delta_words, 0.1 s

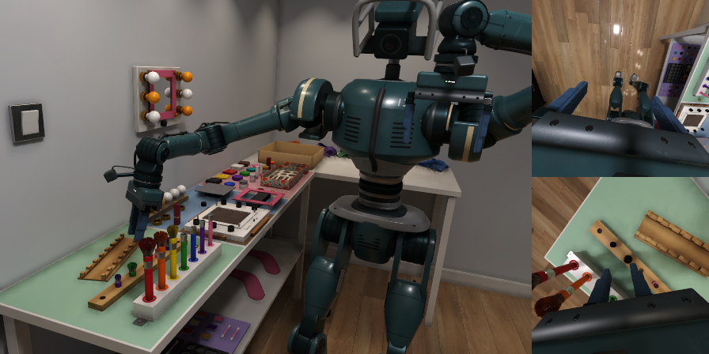R -299 417 899, -18 97 -16, -60 2 80, 34. L 329 118 716, 0 100 0, -88 0 48, 110. Base. Camera 556, 1 27 96, 100 -5 0

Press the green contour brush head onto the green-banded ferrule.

R left 14 down 41 away 5 cw 1 L right 0 B500500500
